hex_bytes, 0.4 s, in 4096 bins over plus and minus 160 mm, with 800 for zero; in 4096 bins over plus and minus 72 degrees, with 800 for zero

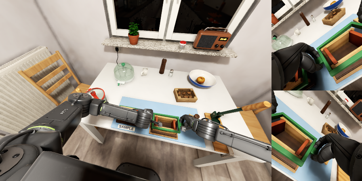R 284 588 241, -8 100 -1, 17 3 98, 19, tips 13 23 104, 20 56 105, 5 55 105, -9 36 47, -18 35 43. L 94 597 281, 16 99 -6, -22 -3 -97, 19, tips 13 -23 104, 20 -55 105, 5 -55 105, -9 -36 47, -18 -36 42. Base. Camera 691, 0 75 66, 100 0 0

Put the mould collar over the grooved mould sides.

7EE8088D37E382D7FEF0D8008008008008008008008008008008008008008008007EA7FA88A81D7CA804F24800800800800800800800800800800800800800800800800800800
